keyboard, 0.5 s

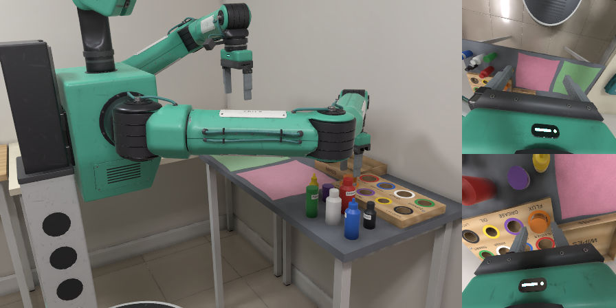R 340 473 1158, 0 100 0, -40 0 92, 50. L 8 229 1190, 0 100 0, -46 0 89, 110. Base. Camera 546, -1 33 94, 100 5 0

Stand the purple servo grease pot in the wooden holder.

R> a48 r6 s33 e19 z4
